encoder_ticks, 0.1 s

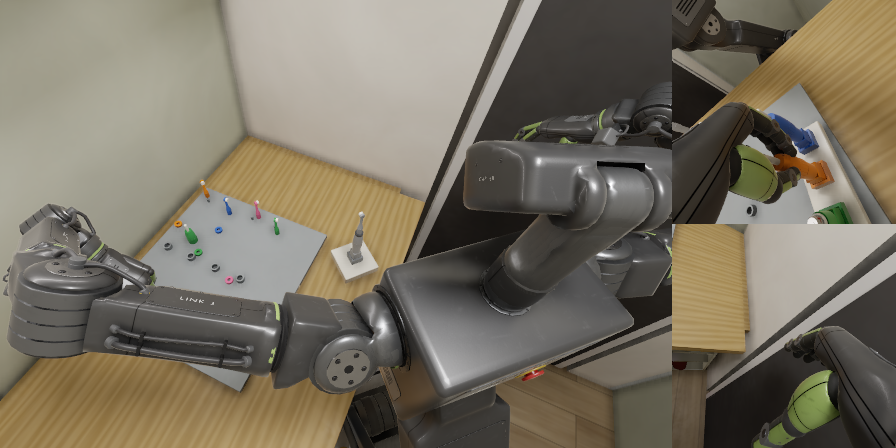R joints 68 105 -27 136 -70 78 -156, 285 -317 350, 0 0 -100, 96 29 0, 96, tips 15 -12 123, 21 106 124, 4 106 125, -13 107 122, -28 104 102. L joints -37 117 -4 69 -36 96 21, 298 556 157, 1 1 -100, 68 73 1, 12, tips 16 -33 124, 23 -57 124, 6 -63 125, -10 -41 58, -21 -41 52. Torso joints 420. Base. Camera -83 285 848, 54 -22 -81, -31 -95 5
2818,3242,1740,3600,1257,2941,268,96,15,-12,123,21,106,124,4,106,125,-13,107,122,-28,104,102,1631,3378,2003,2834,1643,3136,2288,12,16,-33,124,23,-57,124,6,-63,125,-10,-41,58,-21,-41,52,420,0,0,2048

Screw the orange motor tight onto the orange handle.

2818,3242,1740,3599,1258,2940,267,96,15,-12,123,21,106,124,4,106,125,-13,107,122,-28,104,102,1603,3422,2032,2889,1525,3139,2107,0,15,-54,116,21,-48,121,6,-52,120,-11,-42,57,-21,-41,52,420,0,0,2048
